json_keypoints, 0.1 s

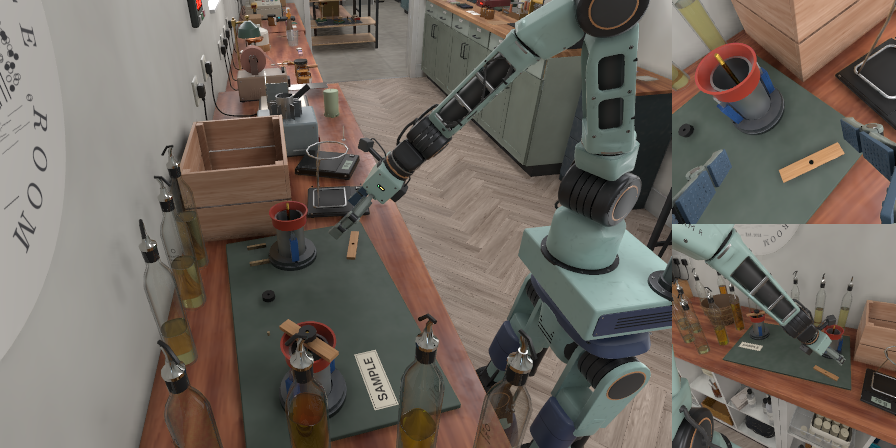R 499 -190 107, 58 -27 -77, -45 -89 -2, 133. Base. Camera 629 699 691, -10 -83 -56, -99 15 -3
{"arm": {"points": [429.7, -157.3, 199.6, 533.4, -121.7, 108.8, 464.5, -258.6, 105.9]}, "base": [0.0, 0.0, 0.000]}

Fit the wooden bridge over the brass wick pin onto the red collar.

{"arm": {"points": [417.5, -161.5, 191.3, 520.5, -123.2, 100.7, 456.2, -262.4, 98.5]}, "base": [-0.3, 0.2, 0.000]}
